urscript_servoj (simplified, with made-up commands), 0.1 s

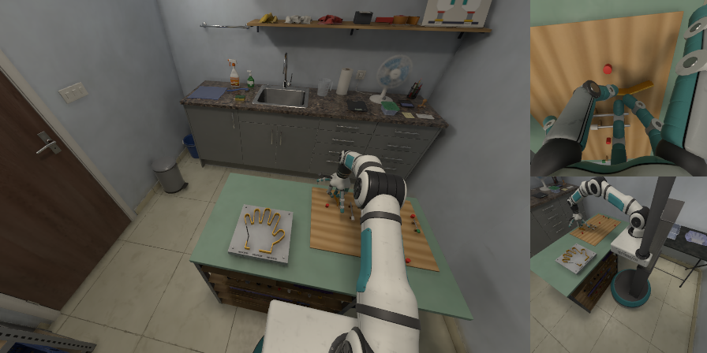R joints 3 65 56 0 59 56, 764 -32 913, 0 0 -100, 52 -85 0, 13, tips 0 -14 146, 112 -37 129, 9 12 147, -8 12 146, -111 -36 131. Torso joints 763. Base. Head 11 44. Camera 25 203 1713, 70 14 -70, 20 -98 0
servoj([0.0476, 1.1386, 0.9771, 0.0036, 1.0259, 0.9751])
rq_move(234)
set_thumb([0.000, -0.014, 0.146])
set_index([0.112, -0.037, 0.129])
set_middle([0.009, 0.012, 0.147])
set_ring([-0.008, 0.012, 0.146])
set_little([-0.111, -0.036, 0.131])
set_torso([0.763])
set_base([0.000, 0.000, 0.0000])
set_head([0.1985, 0.7707])

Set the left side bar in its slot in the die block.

servoj([0.0739, 1.2269, 0.8109, -0.0065, 1.1029, 1.0932])
rq_move(233)
set_index([0.112, -0.036, 0.130])
set_ring([-0.009, 0.012, 0.146])
set_little([-0.113, -0.037, 0.129])
